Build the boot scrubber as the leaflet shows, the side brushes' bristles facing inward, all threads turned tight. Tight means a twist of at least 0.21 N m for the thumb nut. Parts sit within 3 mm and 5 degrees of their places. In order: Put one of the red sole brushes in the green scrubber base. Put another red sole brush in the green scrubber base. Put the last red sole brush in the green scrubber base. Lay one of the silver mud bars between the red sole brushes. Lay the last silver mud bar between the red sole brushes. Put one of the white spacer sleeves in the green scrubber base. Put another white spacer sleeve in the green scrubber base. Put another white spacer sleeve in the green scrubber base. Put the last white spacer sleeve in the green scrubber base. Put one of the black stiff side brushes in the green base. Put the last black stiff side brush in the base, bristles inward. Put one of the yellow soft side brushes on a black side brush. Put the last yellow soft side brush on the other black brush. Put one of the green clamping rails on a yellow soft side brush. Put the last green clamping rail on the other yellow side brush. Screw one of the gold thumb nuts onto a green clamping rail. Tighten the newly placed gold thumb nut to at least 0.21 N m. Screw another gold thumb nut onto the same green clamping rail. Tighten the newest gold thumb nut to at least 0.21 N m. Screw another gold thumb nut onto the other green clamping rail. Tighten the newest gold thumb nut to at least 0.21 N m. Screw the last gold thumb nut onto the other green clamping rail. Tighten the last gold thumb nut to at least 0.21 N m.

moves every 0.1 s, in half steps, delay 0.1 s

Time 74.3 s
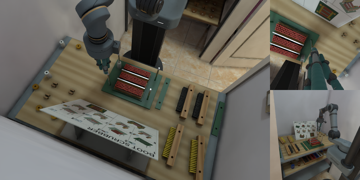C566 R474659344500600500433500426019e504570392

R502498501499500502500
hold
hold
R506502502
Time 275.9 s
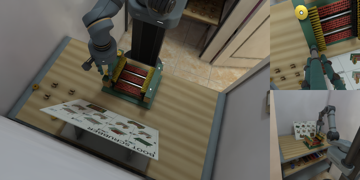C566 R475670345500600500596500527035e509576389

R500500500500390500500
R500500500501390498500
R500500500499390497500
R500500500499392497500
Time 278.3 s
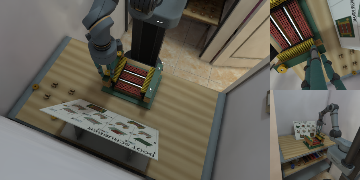C566 R476670345500600500492500400035e499570392

hold
hold
hold
hold
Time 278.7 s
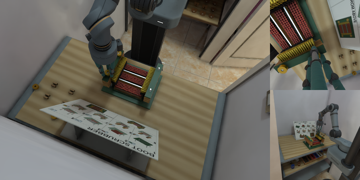C566 R476670345500600500492500400027e499570392

R498500499500508500500
R498500499500546500504
R498500499499588502500
R498500499499606502500
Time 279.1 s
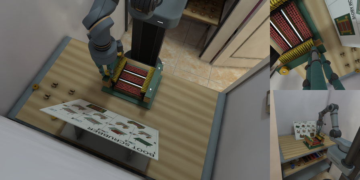C566 R476670345500600500469500405027e500570392

R498500499499610502500
R498500499501610503500
R498500499501610503500
R498500499499610502500
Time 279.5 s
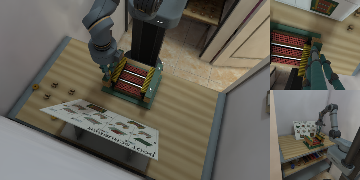C566 R476670345500600500408500460027e502571391

R497500501499608502500
R497500501501608503500
R497500501501610503500e516508494
R497500501501610503500
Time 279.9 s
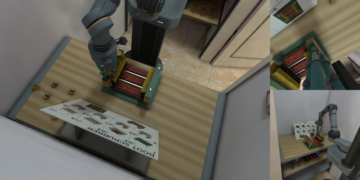C566 R476670345501600500409501541027e504572390

R497500501501608503500
R497500501501608503500
R497500501501610503500
R497500501501610503500
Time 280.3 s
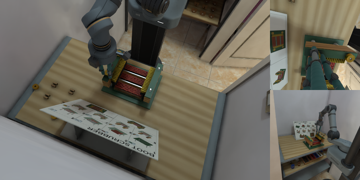C566 R476670345501600500469501595027e506573389

R497500501501608503500
R497500501501608503500
R497500501501610503500
R499500502502610501500
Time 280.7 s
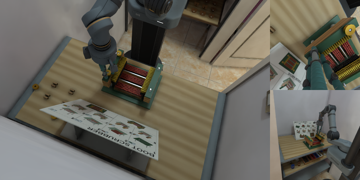C566 R476670345501600499550500587027e508574389

R499500502502608501500
R499500502503608502500
R499500502502610501500
R499500502502610501500
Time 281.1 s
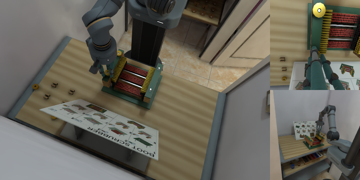C566 R476670345500600499598500521027e509575389

R499500502502610501500
R499500502502608501500
R499500502502600501500
R500500500502564501500
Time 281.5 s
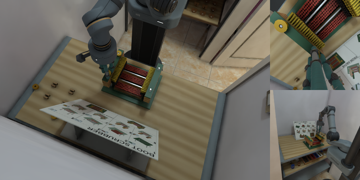C566 R476670345500600499582499443027e510577389

hold
hold
R500500500502500501500
hold
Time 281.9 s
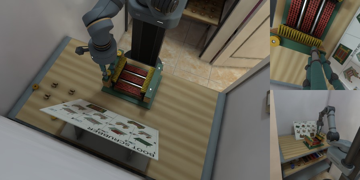C566 R476670345500600500570500428027e510577388

hold
R500500500500500500510
R500500500500500500508
hold
